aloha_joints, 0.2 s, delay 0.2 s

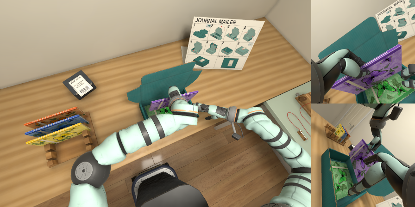R joints 2 69 7 126 103 -50 -5, 429 -275 191, 31 30 -90, 64 64 43, 81, tips 12 -10 103, 18 88 105, 4 89 105. L joints 98 11 -69 78 73 -93 122, 526 -183 233, 10 -26 -96, -99 1 -11, 2, tips 12 -30 105, 18 -44 106, 3 -46 105. Torso joints 245. Base. Camera 344 30 774, 31 -21 -93, -37 -93 9
[1.712, 0.187, -1.208, 1.361, 1.272, -1.622, 2.125, 0.03, 0.012, -0.030, 0.105, 0.018, -0.044, 0.106, 0.003, -0.046, 0.105, 0.028, 1.210, 0.128, 2.203, 1.793, -0.864, -0.087, 1.00, 0.012, -0.010, 0.103, 0.018, 0.088, 0.105, 0.004, 0.089, 0.105, 0.245, 0.000, 0.000, 0.000]

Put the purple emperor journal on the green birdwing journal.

[1.635, 0.162, -1.304, 1.358, 1.015, -1.529, 2.173, 0.00, 0.018, -0.060, 0.090, 0.016, -0.022, 0.095, 0.004, -0.036, 0.100, 0.028, 1.209, 0.128, 2.203, 1.793, -0.864, -0.087, 1.00, 0.013, -0.010, 0.104, 0.018, 0.088, 0.104, 0.004, 0.090, 0.106, 0.245, 0.000, 0.000, 0.000]
